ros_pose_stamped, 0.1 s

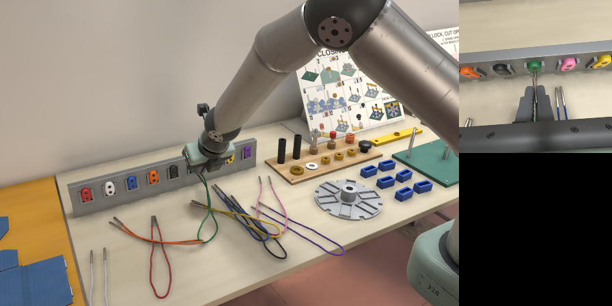R 339 -555 83, 1 -59 -81, -100 -1 0, 5. Camera 663 232 606, -40 -77 -49, -89 46 0
pose: {position: {x: 0.3388, y: -0.5553, z: 0.0828}, orientation: {x: 0.674, y: -0.670, z: 0.222, w: 0.219}}
gripper: {position: 0.0045}

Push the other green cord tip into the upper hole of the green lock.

pose: {position: {x: 0.3390, y: -0.5701, z: 0.0828}, orientation: {x: 0.674, y: -0.670, z: 0.222, w: 0.219}}
gripper: {position: 0.0002}
